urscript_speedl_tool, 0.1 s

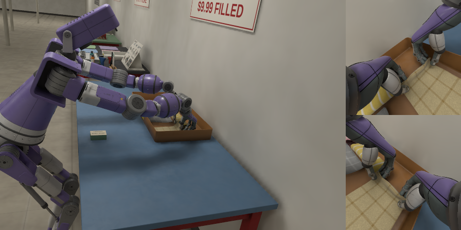R 143 645 1401, -20 98 8, 80 12 58, 15, tips 15 32 124, 21 62 125, 4 62 125, -13 62 122. L 111 644 1499, -11 98 -19, -99 -12 -2, 15, tips 15 -32 124, 21 -62 125, 4 -62 125, -13 -62 122. Base. Camera 694, 5 37 93, 99 -12 0

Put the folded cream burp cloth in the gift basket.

speedl(in_tool([-0.008, 0.019, -0.008, -0.20, -0.04, -0.03]), a=5) # right
rq_move(209) # right
set_thumb([0.000, 0.000, 0.000]) # right
set_index([0.000, 0.000, 0.000]) # right
set_middle([0.000, 0.000, 0.000]) # right
set_ring([0.000, 0.000, 0.000]) # right
speedl(in_tool([-0.004, -0.019, -0.011, 0.20, -0.02, 0.04]), a=5) # left
rq_move(208) # left
set_thumb([0.000, 0.000, 0.000]) # left
set_index([0.000, 0.000, 0.000]) # left
set_middle([0.000, 0.000, 0.000]) # left
set_ring([0.000, 0.000, 0.000]) # left
set_base([0.000, 0.000, 0.00])
